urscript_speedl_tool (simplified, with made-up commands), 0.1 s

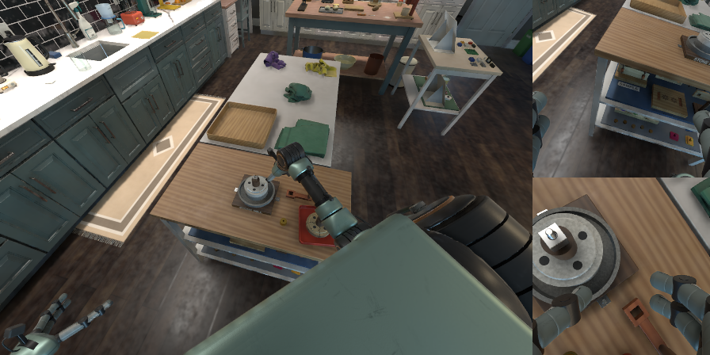R 45 671 544, -14 90 42, 72 -20 66, 52, tips 0 -35 146, 12 34 147, -12 34 147. L -506 661 70, 17 50 85, 98 -18 -9, 126, tips 0 75 145, 12 -74 147, -12 -74 147. Base. Head -30 52. Camera 841, 0 79 61, 100 0 0

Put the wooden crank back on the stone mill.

right: speedl(in_tool([-0.190, 0.063, 0.180, 0.66, -0.64, -1.19]), a=5)
right: rq_move(149)
right: set_thumb([0.000, 0.000, 0.000])
right: set_index([0.000, 0.000, 0.000])
right: set_middle([0.000, 0.000, 0.000])
left: speedl(in_tool([0.000, 0.000, 0.000, 0.00, 0.00, 0.00]), a=5)
left: rq_move(0)
left: set_thumb([0.000, 0.000, 0.000])
left: set_index([0.000, 0.000, 0.000])
left: set_middle([0.000, 0.000, 0.000])
set_base([0.000, 0.000, 0.00])
set_head([0.00, 0.00])
